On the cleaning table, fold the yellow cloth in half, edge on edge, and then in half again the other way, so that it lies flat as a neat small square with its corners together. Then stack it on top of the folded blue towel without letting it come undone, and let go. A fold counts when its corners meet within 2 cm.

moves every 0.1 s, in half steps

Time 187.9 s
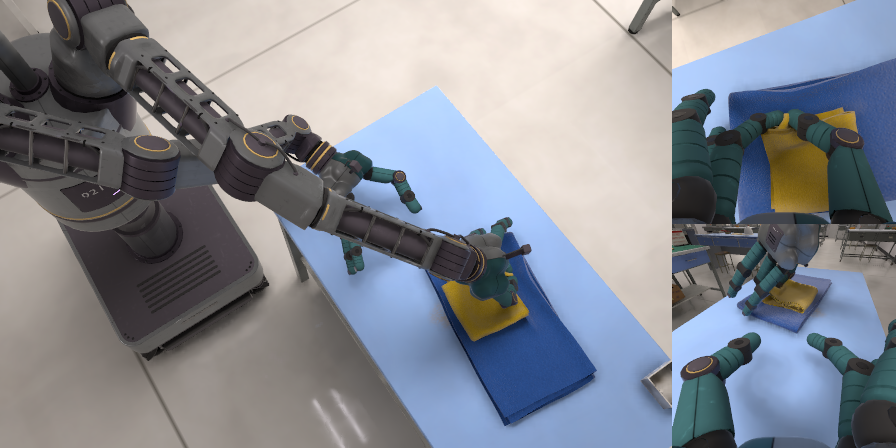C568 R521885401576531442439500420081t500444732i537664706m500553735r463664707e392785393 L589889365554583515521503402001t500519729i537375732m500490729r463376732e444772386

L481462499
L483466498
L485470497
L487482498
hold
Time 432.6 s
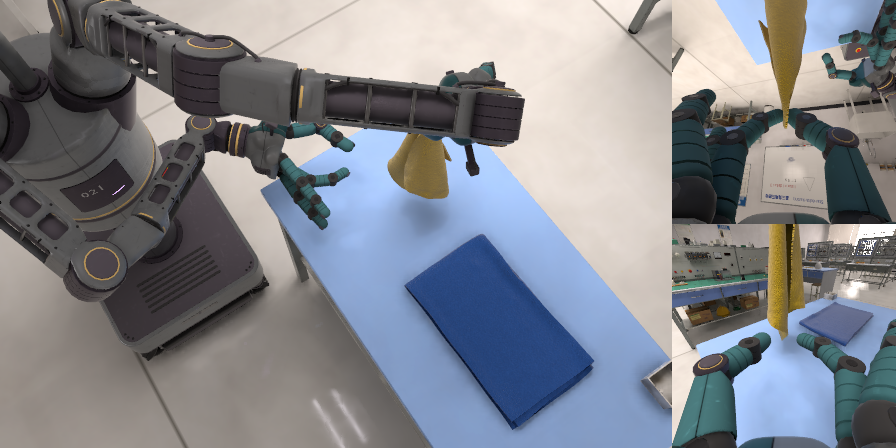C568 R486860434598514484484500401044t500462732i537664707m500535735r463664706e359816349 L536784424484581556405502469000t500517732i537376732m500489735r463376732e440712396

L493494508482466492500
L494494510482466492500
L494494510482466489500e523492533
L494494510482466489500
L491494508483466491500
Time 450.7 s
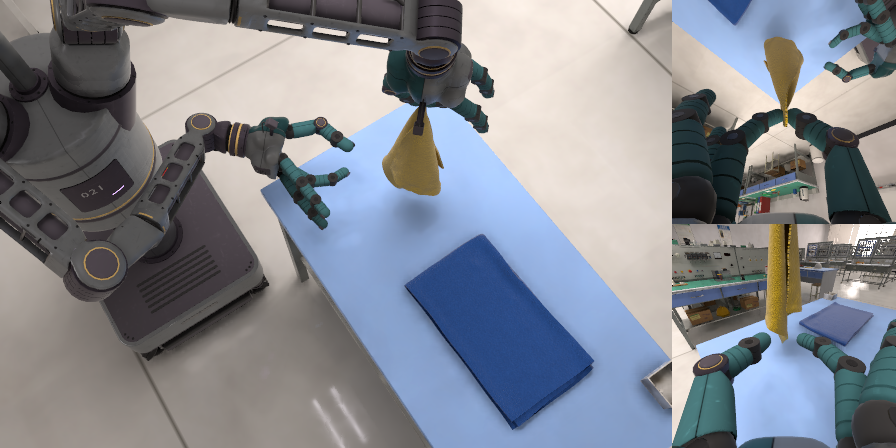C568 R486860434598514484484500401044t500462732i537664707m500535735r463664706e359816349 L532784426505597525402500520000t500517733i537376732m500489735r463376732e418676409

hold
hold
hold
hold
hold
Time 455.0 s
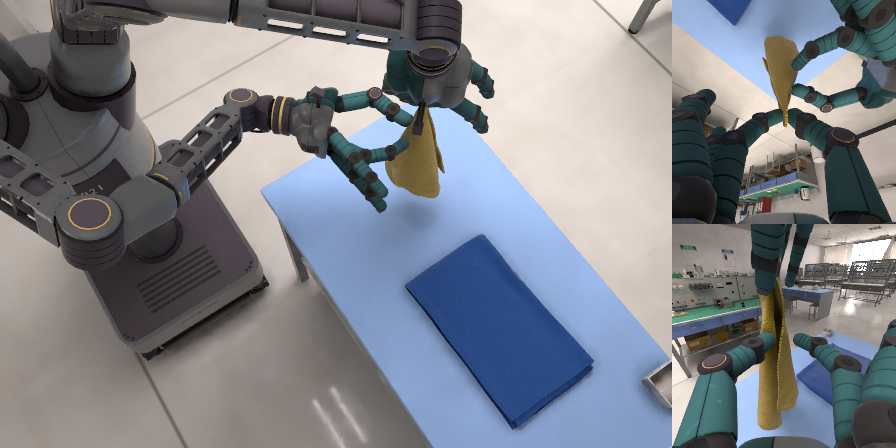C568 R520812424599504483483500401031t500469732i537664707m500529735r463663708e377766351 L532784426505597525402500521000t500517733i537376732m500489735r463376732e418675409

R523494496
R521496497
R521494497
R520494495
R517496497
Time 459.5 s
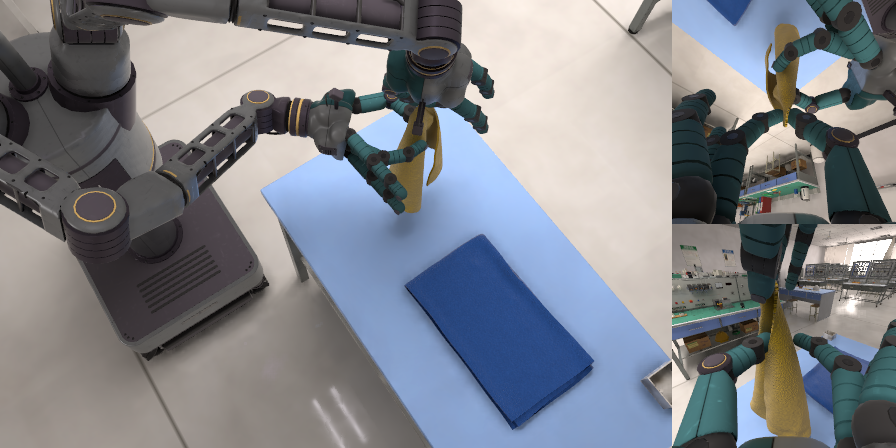C568 R529811422599504483483500401031t500469732i537664707m500529735r463663708e379766354 L532784426505597525402500521000t500517733i537376732m500489735r463376732e418675409

hold
hold
hold
hold
hold
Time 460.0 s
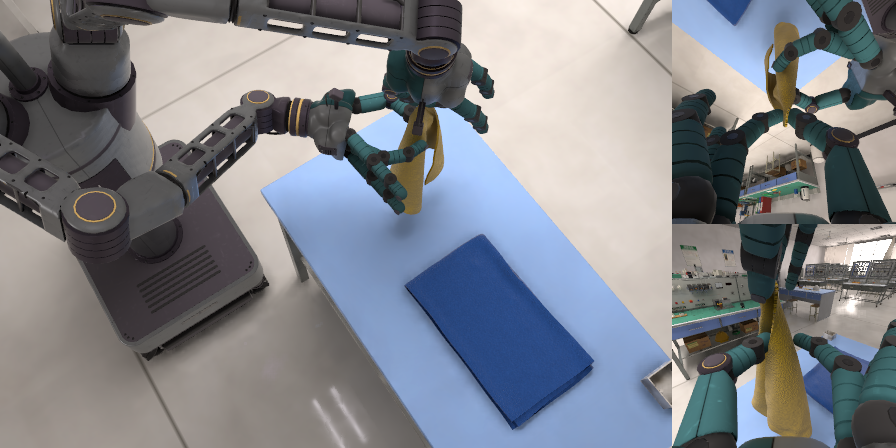C568 R529811422599504483483500401031t500469732i537664707m500529735r463663708e379766354 L532784426505597525402500521000t500517733i537376732m500489735r463376732e418675409

hold
Rm500499500
R496500500 L496492500500498500500
R496502500t500505499i500498502m500492498r500499501 L496490500500496500500
R497506499t500510497i500493506m500485495r500494505 L498488501499496498500
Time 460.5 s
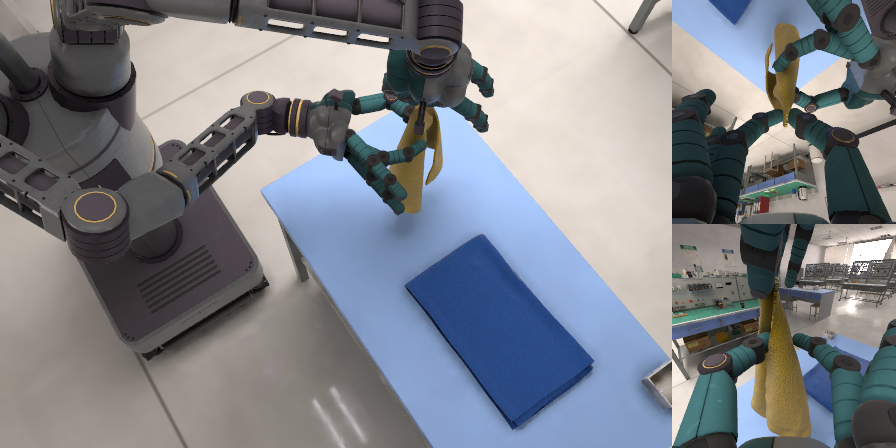C568 R529812422599504483483500401025t500471731i537663708m500524734r463663708e379766354 L532783426505597525402500519000t500517733i537376732m500489735r463376732e418675409

R497508499t500513496i500488510m500480493r500489509 L498486501499494498500
R496510500t500512496i500489509m500484494r500489509 L496482500500494500500
R496512500t500507498i500490508m500492498r500490508 L496480500500492500500e512520489
R497514499t500502500i500490507m500500501r500490507 L497480502502490499500e513520490
R497516499t500500501i500489507m500503502r500490507 L497480502502490499500e516516496
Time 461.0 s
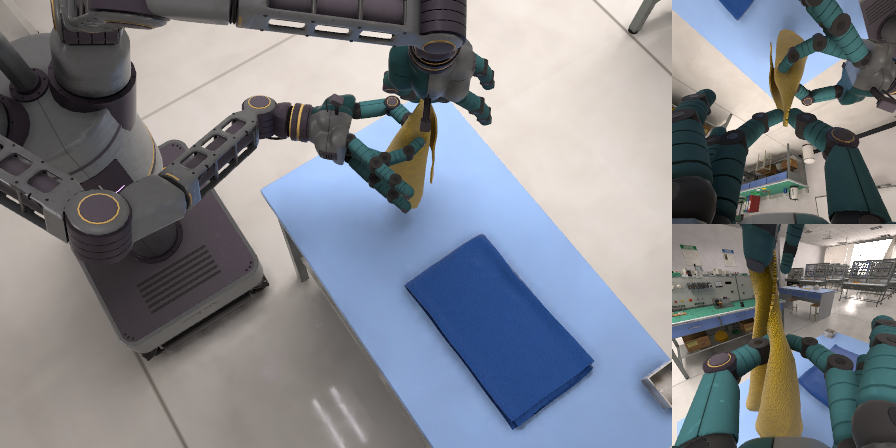C568 R529816422599504483483500401002t500480729i537646721m500511730r463646722e379769355 L532780426504597526401501512000t500517733i537376732m500489735r463376732e418676409

R497518499t500499502m500505503 L498476501501490502500e519516496
R496520498t500498502i500494504m500505503r500495503 L497474502500488500500
R496518498i500496502m500504502r500501499 L497476502500488500500
R496516498i500500499r500504497 L496478500500490500500
R496516500i500506496m500502501r500505496 L496480500500490500500
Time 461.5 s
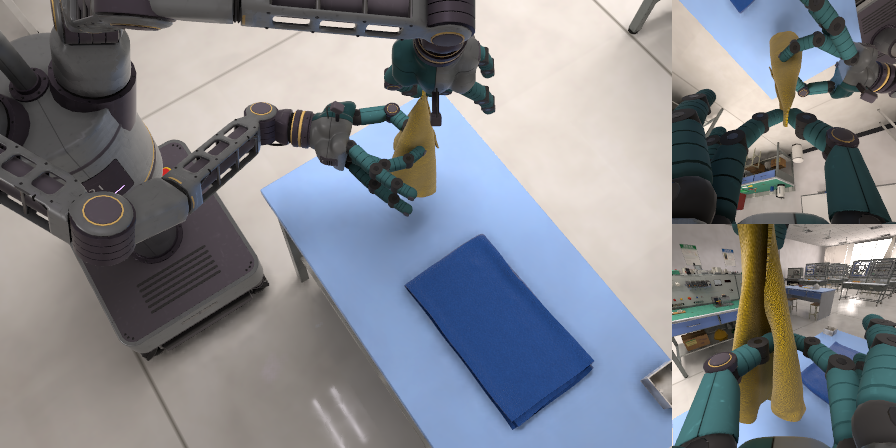C568 R529822421599504483483500401009t500478731i537638726m500516733r463643723e379773355 L532775426501596526400500503000t500517733i537376732m500489735r463376732e419677408

R496512500t500499501i500511493m500502501r500506496 L498482501500492500500
R497510499i500511493m500502501r500507495 L498484501500494500500
R497508499i500509493r500508494 L497486502500494500500
R496506500i500508494r500507494 L496486500500494500500
R496504500i500507495r500506495 L496488500
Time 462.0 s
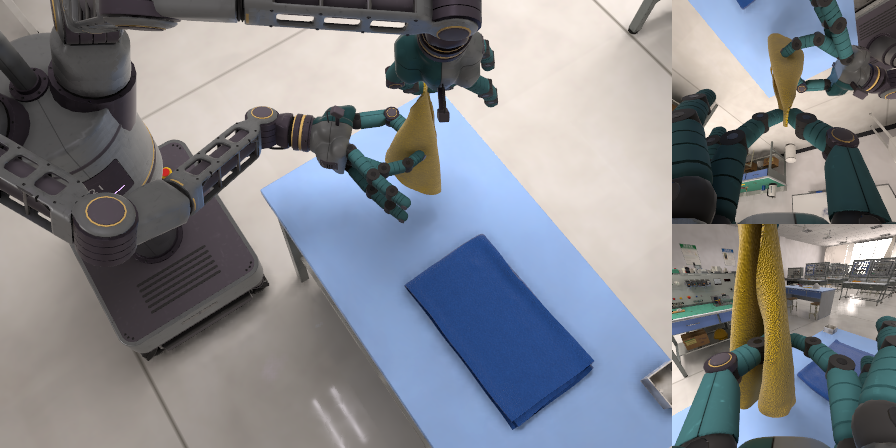C568 R529826421599503483483500401013t500477732i537654715m500518734r463653715e379775356 L532771426499597526400500496000t500517733i537376732m500489735r463376732e421678409

Ri500505496r500505496
Ri500503497r500504497
Ri500502498r500503498 L497496502500498500500
hold
Ri500502499r500501499
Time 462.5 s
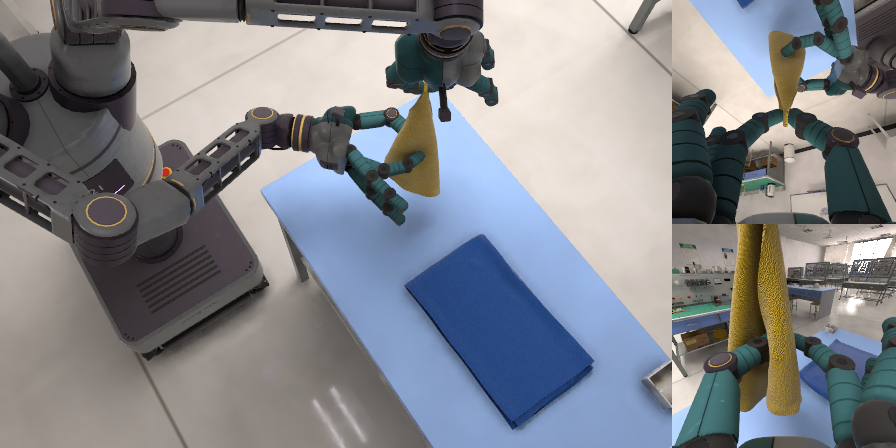C568 R529826421599504483483500401013t500477732i537659711m500518734r463659711e379775356 L532771426499596526400500495000t500517733i537376732m500489735r463376732e421678409

Rr500501499
hold
hold
hold
Ri500500499
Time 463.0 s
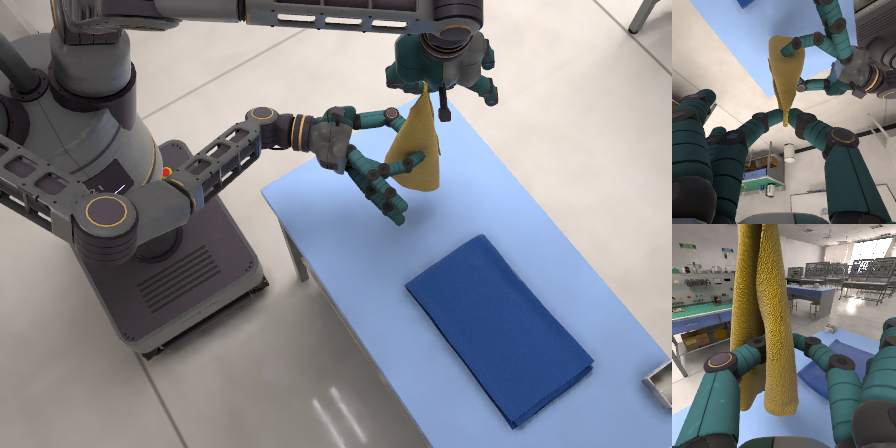C568 R529826421599504483483500401013t500477732i537660711m500518734r463660710e379775356 L532771426499596526400500495000t500517733i537376732m500489735r463376732e421678409

hold
Ri500501499
hold
hold
hold
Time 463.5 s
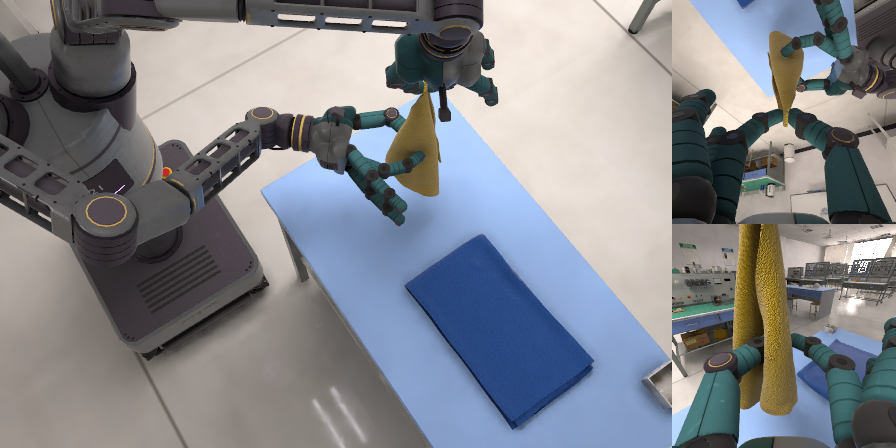C568 R529826421599504483483500401013t500477732i537661710m500518734r463660710e379775356 L532771426499596526400500495000t500517733i537376732m500489735r463376732e421678409

hold
hold
hold
hold
hold
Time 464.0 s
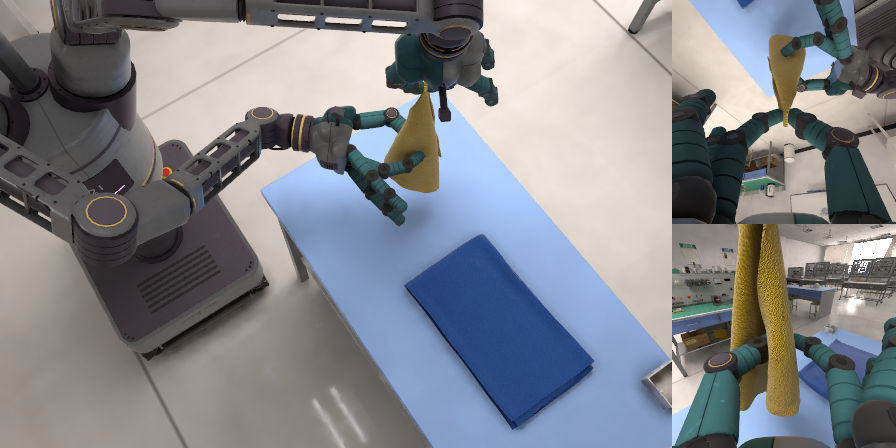C568 R529826421599504483483500401013t500477732i537661710m500518734r463660710e379775356 L532771426499596526400500495000t500517733i537376732m500489735r463376732e421678409

hold
hold
hold
hold
hold
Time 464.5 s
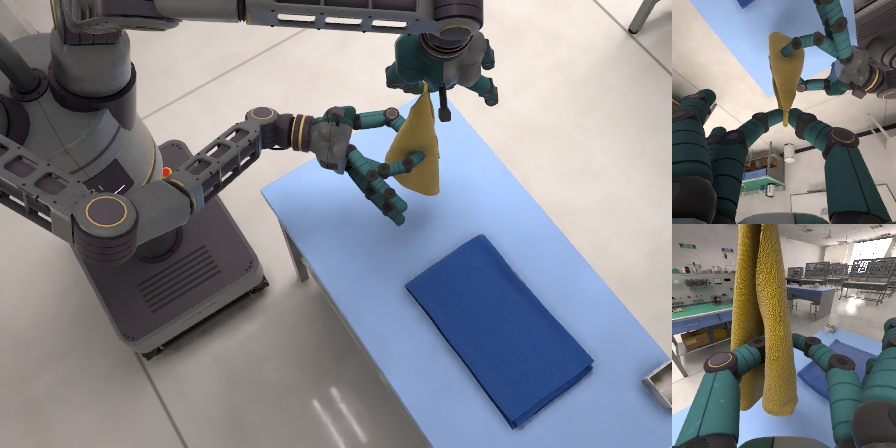C568 R529826421599504483483500401013t500477732i537661710m500518734r463660710e379775356 L532771426499596526400500495000t500517733i537376732m500489735r463376732e421678409

hold
hold
hold
hold
hold
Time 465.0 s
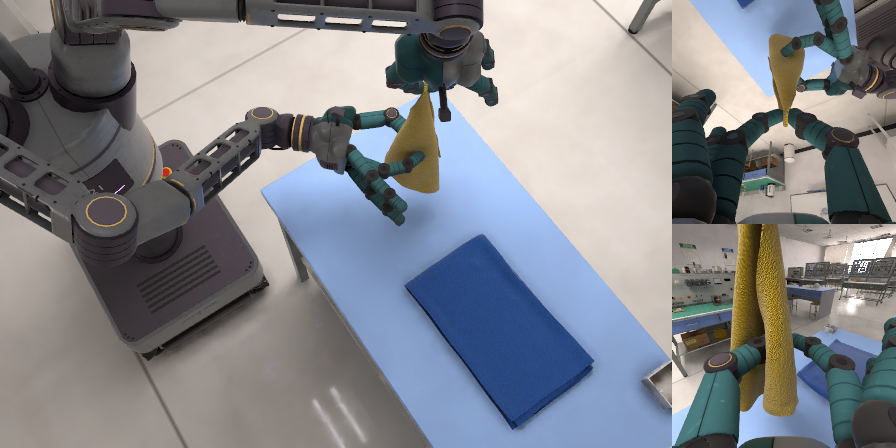C568 R529826421599504483483500401013t500477732i537661710m500518734r463660710e379775356 L532771426499596526400500495000t500517733i537376732m500489735r463376732e421678409

hold
hold
hold
hold
hold
hold
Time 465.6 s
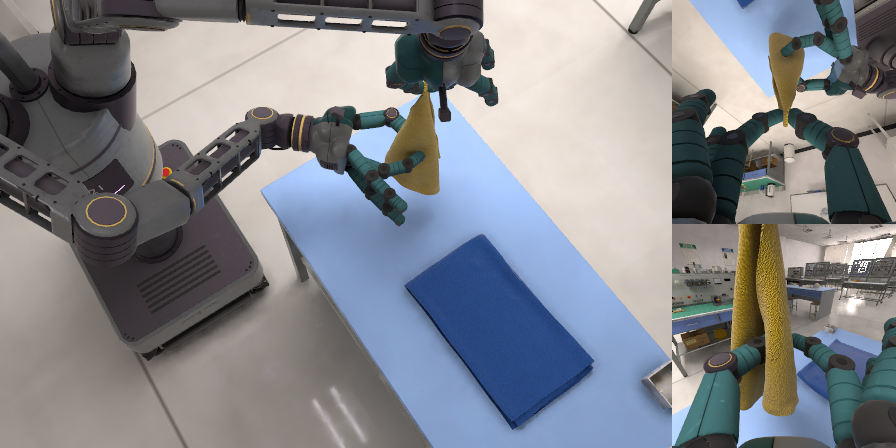C568 R529826421599504483483500401013t500477732i537661710m500518734r463660710e379775356 L532771426499596526400500495000t500517733i537376732m500489735r463376732e421678409

R497498499499500498500 L496492500500498500500
R496500500 L496490500500494500500
R496502500500498496500 L496488500500492500500
R496502500500498496500 L497486502500490500500
R495504499499498494500 L497484502500486500500
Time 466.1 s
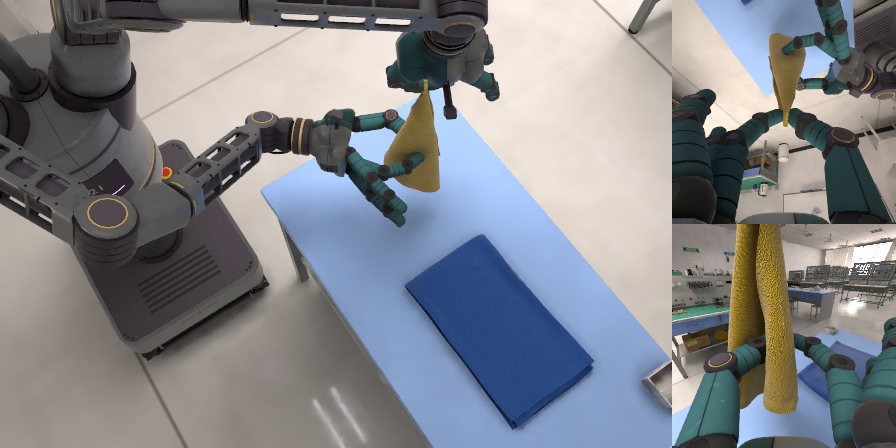C568 R528828421599501484484500401013t500477732i537660710m500518734r463660710e379777356 L532769426497596526401500488000t500517733i537376732m500489735r463376732e422679409

R494504501499500494500 L496482500500482500500
R494506501499500494500 L497480499500480500500
R494506501499498494500 L497478502500480500500
R495510499500498491500 L498478504500478500500
R493510500500498491500 L497476502498478501500
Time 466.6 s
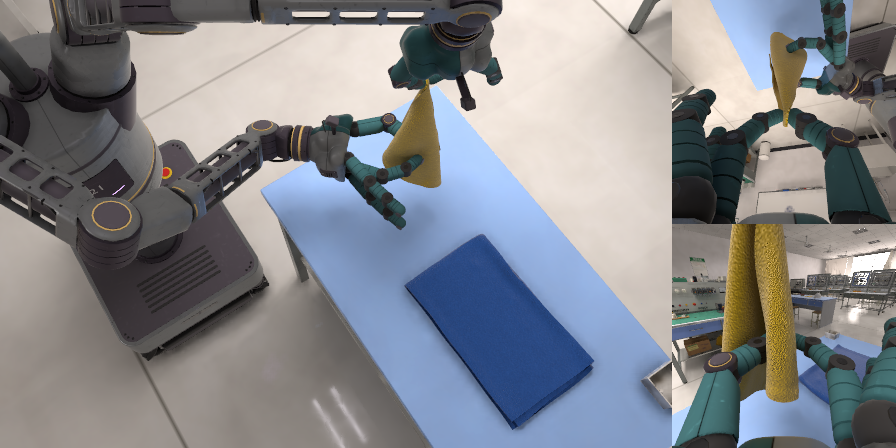C568 R528831421599495486486500401013t500477732i537660710m500518734r463660710e378781356 L532765426492596525405500469000t500517733i537376732m500489735r463376732e426682409

R493510500498498492500 L498478501498478501500
R494506501498498492500 L498478501500478500500
R494506501500500493500 L497480502500480500500e527524503
R495506499500500493500 L497482502500482500500e524522502
R495504499 L497484502500486500500e524520505
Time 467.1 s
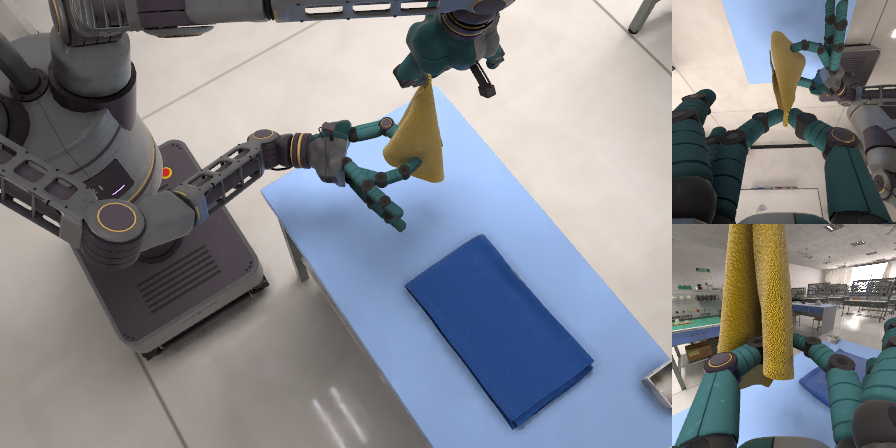C568 R527833420598488487487500401013t500477732i537660710m500518734r463660710e378786358 L533760426488596524413501451000t500517733i537376732m500489735r463376732e431685411

R496504500498500497500 L497486502498488501500e523518508
R496502500500500496500 L496488500498490501500
R496500500e506500510 L495490503500492500500
Re508494509
L496494500
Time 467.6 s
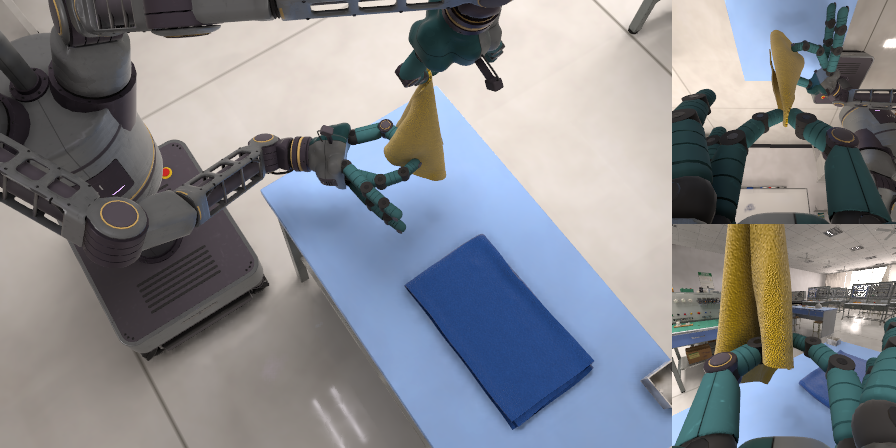C568 R527834420598486487487500401013t500477732i537660710m500518734r463660710e379787359 L533759426486596522416500445000t500517733i537376732m500489735r463376732e433686412

hold
hold
hold
hold
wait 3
R487496501
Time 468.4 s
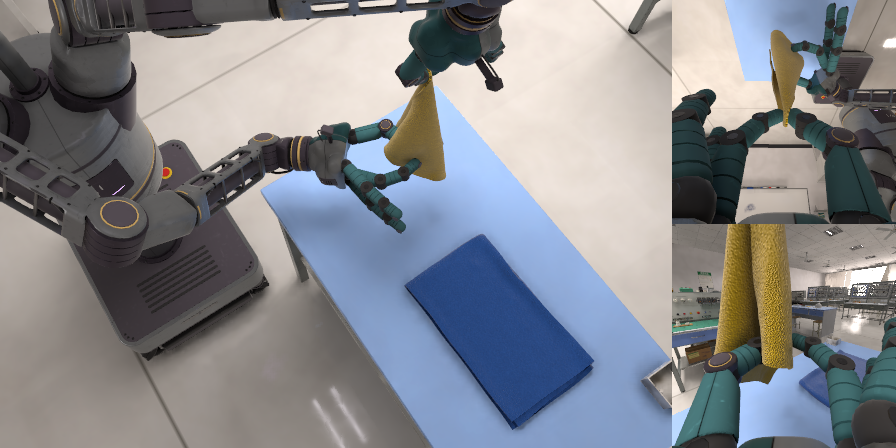C568 R527834420598486487487500401013t500477732i537660710m500518734r463660710e379787359 L533759426486596522416500446000t500517733i537376732m500489735r463376732e433687412

R475496500
R469496502
R470494501
R472494500499500498500
R472496500
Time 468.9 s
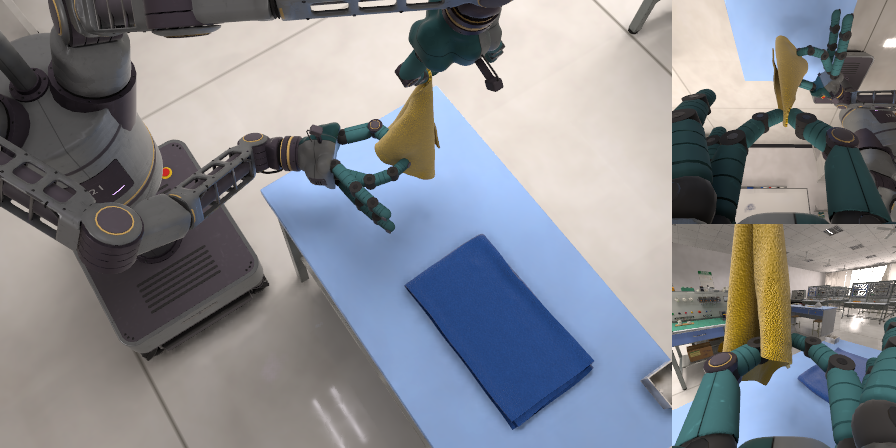C568 R521834421598487487487500401013t500477732i537660710m500518734r463660710e377786356 L532759426486596522416500446000t500517733i537376732m500489735r463376732e433687412

R470496501
R473496501
R483494503
hold
hold
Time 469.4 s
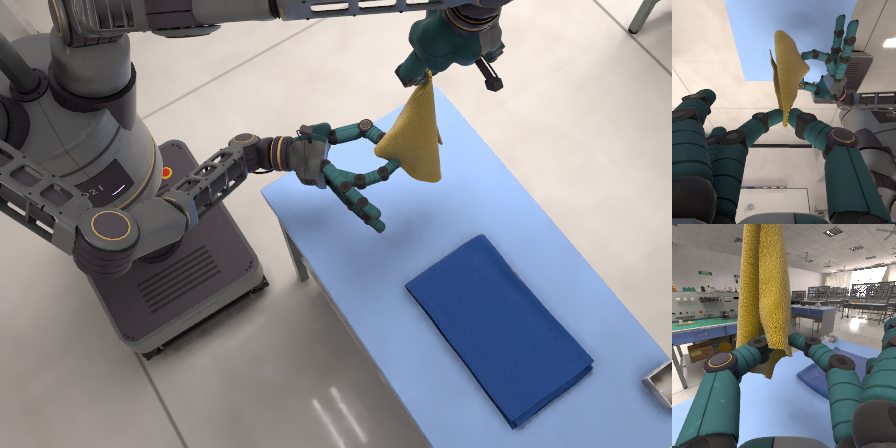C568 R515834421598486487487500401013t500477732i537660710m500518734r463660710e375786353 L532759426486596522416500446000t500517733i537376732m500489735r463376732e433687412

hold
R497496499
hold
hold
hold
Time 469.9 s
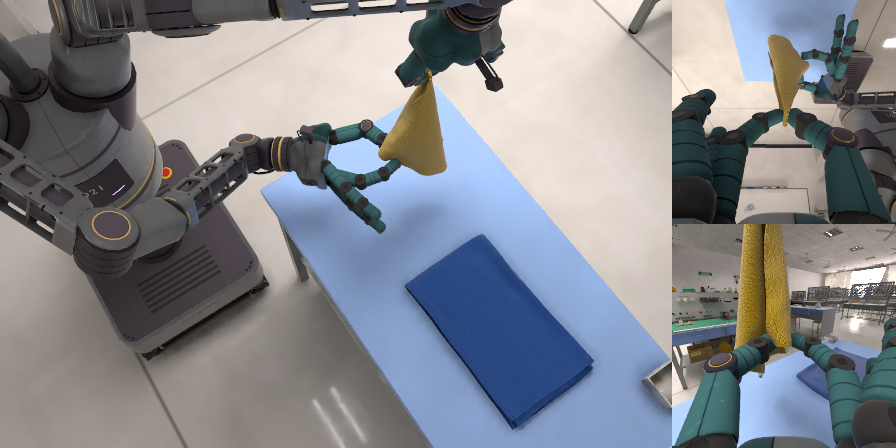C568 R515834421598486487487500401013t500477732i537660710m500518734r463660710e375786354 L533759426486596522416500446000t500517733i537376732m500489735r463376732e433687412

hold
hold
hold
hold
hold
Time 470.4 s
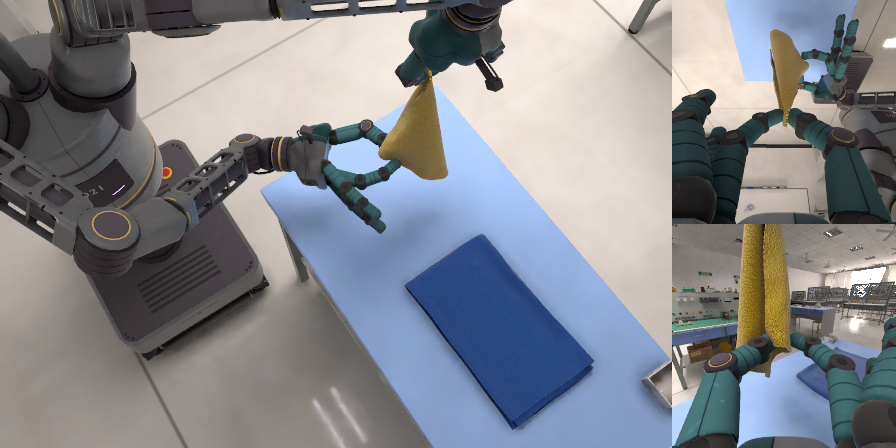C568 R515834421598486487487500401013t500477732i537660710m500518734r463660710e375786354 L533759426486596522416500446000t500517733i537376732m500489735r463376732e433687412

hold
hold
hold
hold
hold
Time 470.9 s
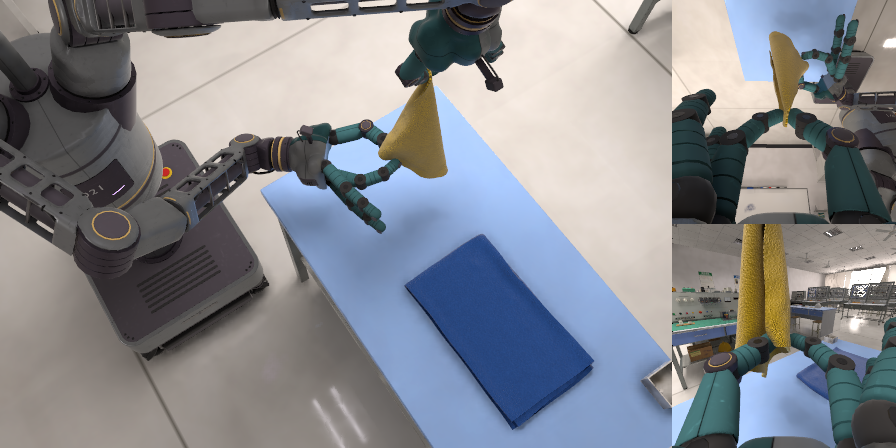C568 R515834421598486487487500401013t500477732i537660710m500518734r463660710e375786354 L533759426486596522416500446000t500517733i537376732m500489735r463376732e433687412

hold
hold
hold
hold
hold
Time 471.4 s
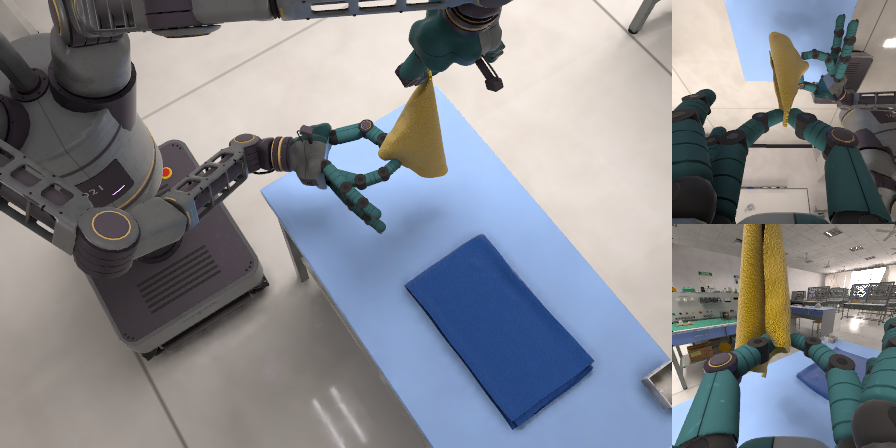C568 R515834421598486487487500401013t500477732i537660710m500518734r463660710e375786354 L533759426486596522416500446000t500517733i537376732m500489735r463376732e433687412

hold
hold
hold
hold
hold
